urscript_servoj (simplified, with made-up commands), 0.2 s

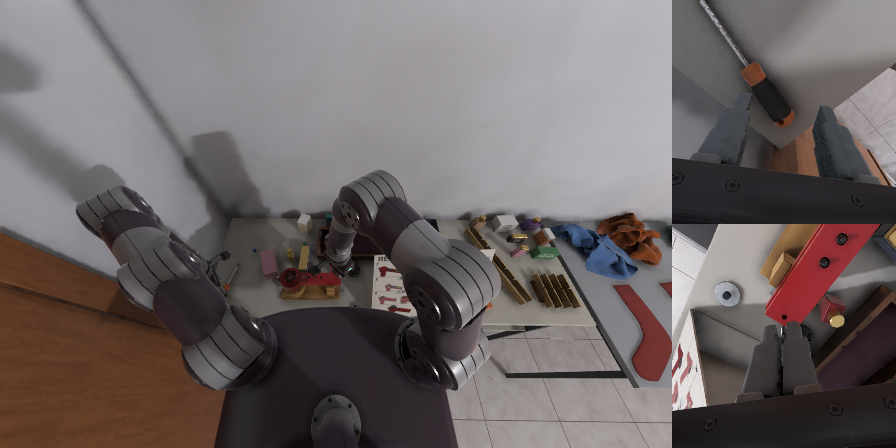R joints -34 26 51 92 -1 12 81, 326 -8 949, 0 -1 -100, 72 70 0, 8. L joints 47 63 8 108 10 2 68, 299 439 885, 0 -1 -100, -82 -57 0, 56. Torso joints 862. Base. Head 0 56. Camera 13 3 1726, 56 0 -83, 0 -100 0
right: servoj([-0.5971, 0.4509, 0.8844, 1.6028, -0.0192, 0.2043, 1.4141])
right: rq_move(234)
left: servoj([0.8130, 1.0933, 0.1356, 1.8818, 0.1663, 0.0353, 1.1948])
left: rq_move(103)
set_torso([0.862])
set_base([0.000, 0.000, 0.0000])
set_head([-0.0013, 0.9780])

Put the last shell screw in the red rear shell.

right: servoj([-0.5976, 0.4697, 0.8932, 1.5921, -0.0194, 0.1837, 1.4143])
right: rq_move(255)
left: servoj([0.8104, 1.1698, 0.0307, 1.8792, -0.0332, 0.0627, 1.6798])
